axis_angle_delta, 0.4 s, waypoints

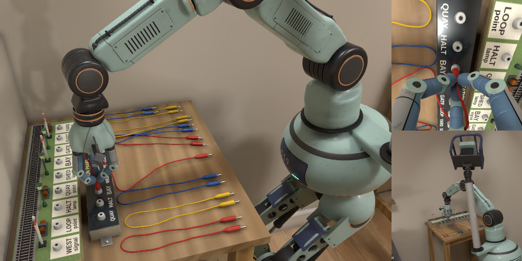R 589 84 76, 6 -2 -100, 90 -42 6, 2, tips 0 -9 145, 8 5 145, -8 4 145. Base. Camera 557 744 612, -24 -80 -55, -96 29 0

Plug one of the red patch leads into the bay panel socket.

position: 0.0 -0.1 -0.4; rotation: -0.19 0.98 -0.02 0.5; gripper: 0.0; thumb: 0.0 0.3 -0.2; index: -0.6 -0.4 -0.3; middle: 0.6 -0.3 -0.3
base: 0.0 0.0 0.0
